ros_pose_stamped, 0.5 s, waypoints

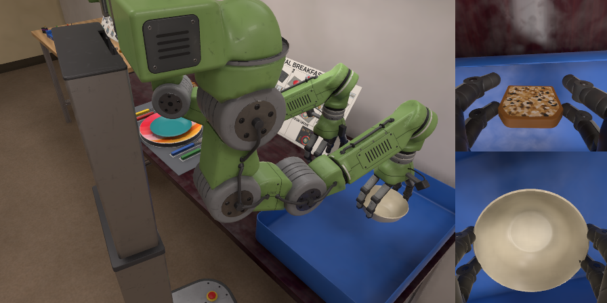R 515 -217 163, 0 0 -100, -100 0 0, 111, tips 19 -64 147, 18 63 147, -18 61 147, -18 -63 147. L 483 -6 175, 0 0 -100, 99 16 0, 67, tips 18 41 147, 18 -41 147, -18 -43 147, -18 43 147. Base. Camera -144 -627 823, 35 72 -60, 90 -44 0
right_pose: {position: {x: 0.5149, y: -0.2167, z: 0.1626}, orientation: {x: 0.708, y: -0.707, z: -0.001, w: 0.000}}
right_gripper: {position: 0.1112}
right_thumb: {thumb_x: 0.0187, thumb_y: -0.0642, thumb_z: 0.1472}
right_index: {index_x: 0.0184, index_y: 0.0630, index_z: 0.1468}
right_middle: {middle_x: -0.0184, middle_y: 0.0611, middle_z: 0.1471}
right_ring: {ring_x: -0.0184, ring_y: -0.0634, ring_z: 0.1468}
left_pose: {position: {x: 0.4834, y: -0.0057, z: 0.1754}, orientation: {x: -0.648, y: -0.762, z: 0.000, w: 0.002}}
left_gripper: {position: 0.0667}
left_thumb: {thumb_x: 0.0184, thumb_y: 0.0413, thumb_z: 0.1466}
left_index: {index_x: 0.0184, index_y: -0.0415, index_z: 0.1467}
left_middle: {middle_x: -0.0184, middle_y: -0.0431, middle_z: 0.1468}
left_ring: {ring_x: -0.0184, ring_y: 0.0430, ring_z: 0.1467}
base: {forward: 0.0000, left: 0.0000, turn_left: 0.000}

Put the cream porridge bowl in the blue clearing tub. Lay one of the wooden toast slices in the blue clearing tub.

right_pose: {position: {x: 0.5143, y: -0.2163, z: 0.1633}, orientation: {x: 0.708, y: -0.707, z: 0.000, w: 0.001}}
right_gripper: {position: 0.0964}
right_thumb: {thumb_x: 0.0185, thumb_y: -0.0535, thumb_z: 0.1498}
right_index: {index_x: 0.0184, index_y: 0.0453, index_z: 0.1495}
right_middle: {middle_x: -0.0184, middle_y: 0.0438, middle_z: 0.1496}
right_ring: {ring_x: -0.0184, ring_y: -0.0450, ring_z: 0.1496}
left_pose: {position: {x: 0.4829, y: -0.0051, z: 0.1759}, orientation: {x: -0.648, y: -0.762, z: 0.001, w: 0.001}}
left_gripper: {position: 0.0670}
left_thumb: {thumb_x: 0.0184, thumb_y: 0.0414, thumb_z: 0.1466}
left_index: {index_x: 0.0184, index_y: -0.0420, index_z: 0.1466}
left_middle: {middle_x: -0.0184, middle_y: -0.0206, middle_z: 0.1438}
left_ring: {ring_x: -0.0184, ring_y: 0.0216, ring_z: 0.1445}
base: {forward: 0.0085, left: -0.0526, turn_left: -0.026}
